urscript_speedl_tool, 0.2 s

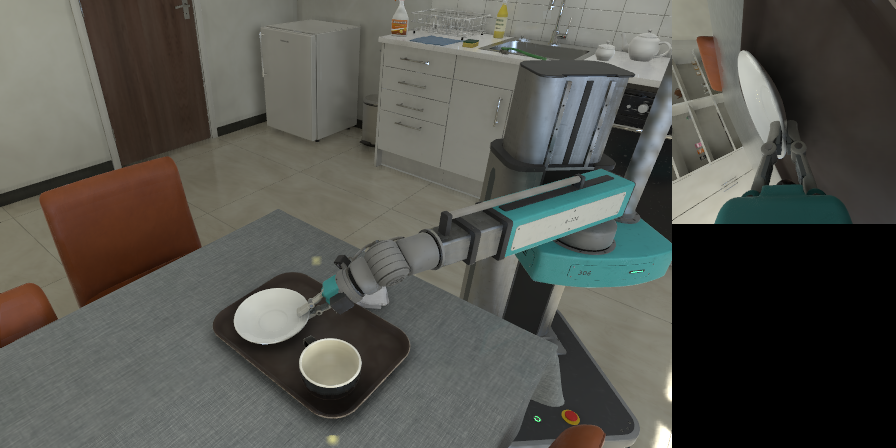R -53 624 667, -80 60 -6, 60 80 5, 3. Camera 655, 1 53 85, 100 -1 0

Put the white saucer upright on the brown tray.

speedl(in_tool([0.003, 0.002, 0.000, 0.00, 0.00, 0.00]), a=5)
rq_move(190)
